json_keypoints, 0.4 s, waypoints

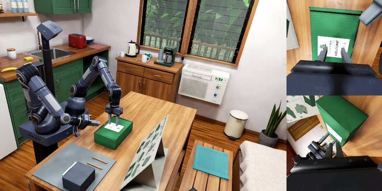R 447 -88 133, 51 76 -39, -61 0 -79, 11. L 511 4 108, 8 -14 -99, -100 0 -8, 44. Base. Camera 1081 -999 899, -32 84 -44, 91 39 10
{"right": {"points": [384.8, -179.8, 179.7, 456.1, -88.3, 144.9, 437.0, -88.2, 120.3]}, "left": {"points": [501.7, 21.3, 226.4, 478.9, 4.2, 105.4, 543.2, 4.3, 110.5]}, "base": [0.0, 0.0, 0.000]}

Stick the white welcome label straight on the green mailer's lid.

{"right": {"points": [385.3, -260.0, 193.0, 471.2, -168.5, 177.5, 422.4, -168.2, 114.3]}, "left": {"points": [497.5, 21.5, 207.8, 474.4, 4.4, 87.0, 538.7, 4.6, 91.8]}, "base": [0.0, -0.1, 0.000]}
